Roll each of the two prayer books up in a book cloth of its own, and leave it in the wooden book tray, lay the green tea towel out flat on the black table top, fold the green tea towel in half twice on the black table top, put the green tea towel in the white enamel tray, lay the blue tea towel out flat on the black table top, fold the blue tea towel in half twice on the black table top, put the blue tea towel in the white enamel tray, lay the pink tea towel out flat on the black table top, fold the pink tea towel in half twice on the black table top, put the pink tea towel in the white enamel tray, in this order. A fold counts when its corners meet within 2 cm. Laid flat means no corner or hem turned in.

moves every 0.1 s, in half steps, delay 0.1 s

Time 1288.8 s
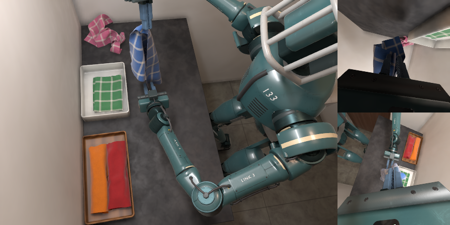C565 R494655391508584446423471443003e529661458 L494730386479535592402500478016e540694270

hold
hold
hold
L500500500500500500496
hold
hold
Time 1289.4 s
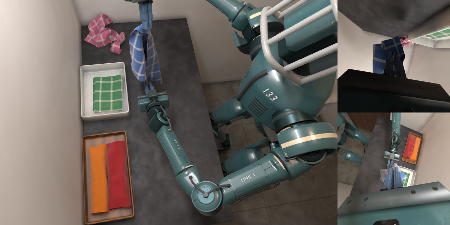C565 R494655391508584446423471443003e529661458 L494730386479535592402500478003e540694271

hold
L500500500500500500495
hold
hold
hold
